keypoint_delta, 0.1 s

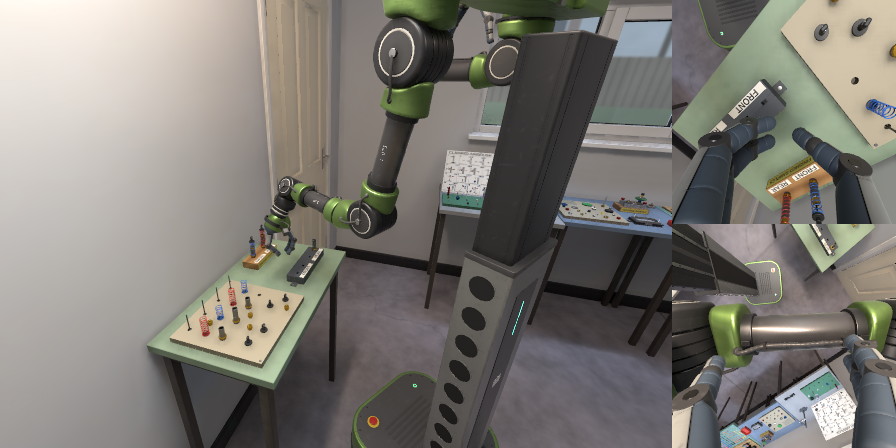R 400 -105 1110, 0 100 0, -63 0 78, 126, tips 0 -75 146, 12 74 147, -12 74 147. L -182 579 977, 9 99 6, -90 11 -43, 17, tips 0 18 145, 12 -17 146, -12 -16 146. Base. Camera 1537, 1 43 90, 100 -2 0

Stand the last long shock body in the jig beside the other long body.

R500500500499500499499500499 L471505442496500496504499500t500500500i500501500m500500500 B500500500
